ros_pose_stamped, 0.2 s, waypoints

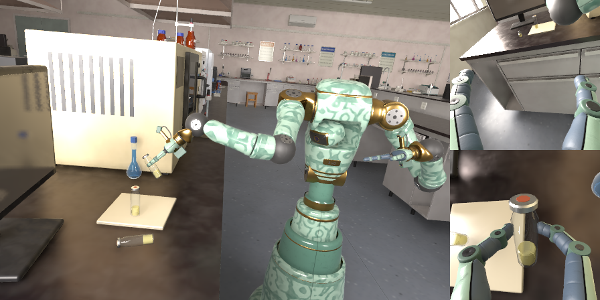R 373 -563 101, 21 -69 -69, -98 -17 -13, 16, tips 0 -13 96, 0 14 96. L 308 65 175, 39 -91 -15, -88 -32 -34, 83, tips 0 50 96, 0 -49 97. Camera 1127 -261 391, -95 -12 -28, -15 99 8
right_pose: {position: {x: 0.3730, y: -0.5627, z: 0.1012}, orientation: {x: 0.687, y: -0.610, z: 0.337, w: 0.206}}
right_gripper: {position: 0.0164}
right_thumb: {thumb_x: 0.0000, thumb_y: -0.0135, thumb_z: 0.0959}
right_index: {index_x: 0.0000, index_y: 0.0138, index_z: 0.0961}
left_pose: {position: {x: 0.3075, y: 0.0652, z: 0.1750}, orientation: {x: 0.550, y: -0.522, z: 0.599, w: 0.257}}
left_gripper: {position: 0.0832}
left_thumb: {thumb_x: 0.0000, thumb_y: 0.0497, thumb_z: 0.0964}
left_index: {index_x: 0.0000, index_y: -0.0494, index_z: 0.0967}

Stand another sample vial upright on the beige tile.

right_pose: {position: {x: 0.3899, y: -0.5688, z: 0.1002}, orientation: {x: 0.690, y: -0.562, z: 0.395, w: 0.229}}
right_gripper: {position: 0.0018}
right_thumb: {thumb_x: 0.0000, thumb_y: 0.0003, thumb_z: 0.0900}
right_index: {index_x: 0.0000, index_y: -0.0055, index_z: 0.0875}
left_pose: {position: {x: 0.3075, y: 0.0650, z: 0.1750}, orientation: {x: 0.550, y: -0.522, z: 0.599, w: 0.257}}
